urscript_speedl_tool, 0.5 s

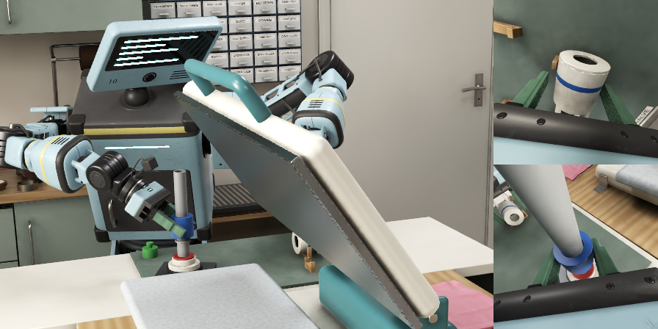R -148 501 1647, 79 56 -24, -29 0 -96, 46. L 140 588 1785, 6 100 3, -29 -1 96, 81. Camera 622, -1 22 98, 100 3 0

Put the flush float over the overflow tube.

speedl(in_tool([-0.012, 0.000, 0.008, 0.00, 0.00, 0.00]), a=5) # right
rq_move(89) # right
speedl(in_tool([0.000, 0.000, 0.000, 0.00, 0.00, 0.00]), a=5) # left
rq_move(161) # left
